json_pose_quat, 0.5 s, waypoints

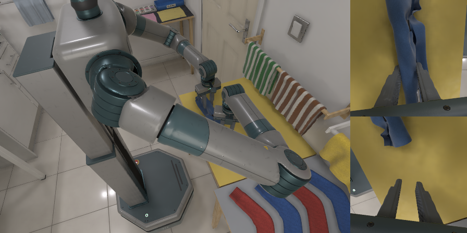R 452 -131 850, 0 0 -100, 86 -51 0, 30. L 465 107 804, 5 1 -100, -100 -5 -5, 31. Base. Camera 132 -585 1641, 12 63 -77, 95 -30 -9
{"right": {"position": [0.452, -0.131, 0.850], "rotation": [0.001, -0.869, -0.494, -0.001], "gripper": 0.030}, "left": {"position": [0.465, 0.107, 0.804], "rotation": [0.020, -0.726, 0.688, -0.014], "gripper": 0.031}, "base": [0.000, 0.000, 0.000]}

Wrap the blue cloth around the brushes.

{"right": {"position": [0.452, -0.130, 0.850]}, "left": {"position": [0.468, 0.114, 0.830], "gripper": 0.026}}
